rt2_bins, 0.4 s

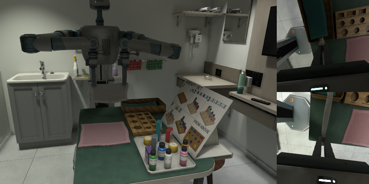R 449 -57 203, 0 -1 -100, 100 3 0, 9. L 444 142 204, 0 0 -100, 100 3 0, 9. Base. Camera 1737 -34 525, -94 20 -28, 20 98 2

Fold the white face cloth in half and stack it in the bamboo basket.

0 116 164 130 128 127 130 242 115 164 130 127 128 130 243 128 128 128
